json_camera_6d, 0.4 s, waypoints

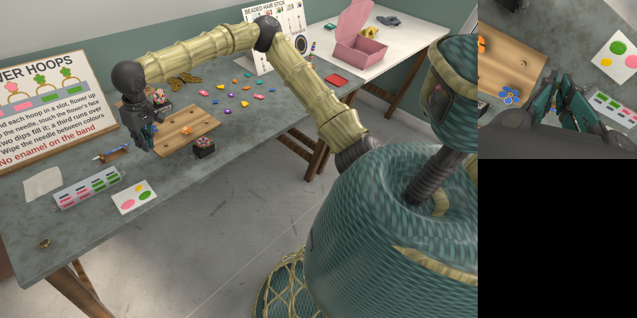R -298 -50 878, -9 68 73, -53 59 -61, 8. Base. Camera 706, 7 -69 -72
{"arm": {"position": [-0.298, -0.050, 0.878], "rotation": [0.842, 0.442, -0.310, -0.533, 0.590, -0.607], "gripper": 0.008}, "base": [0.000, 0.000, 0.000]}

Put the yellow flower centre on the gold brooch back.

{"arm": {"position": [-0.184, -0.064, 0.903], "rotation": [0.984, 0.166, -0.062, -0.163, 0.716, -0.679], "gripper": 0.008}, "base": [0.000, 0.000, 0.000]}
